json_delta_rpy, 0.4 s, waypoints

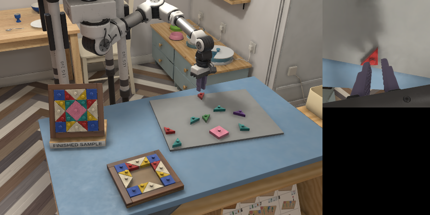R 468 429 69, 0 -1 -100, 29 -96 1, 20. Base. Camera 1786 -343 936, -77 33 -54, 39 92 1

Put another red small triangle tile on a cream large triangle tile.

{"arm": {"position": {"x": -8.3, "y": 8.9, "z": -11.3}, "rotation": {"roll": 0.2, "pitch": 0.2, "yaw": 0.0}}, "base": {"forward": 0.0, "left": 0.4, "turn_left": 0.0}}
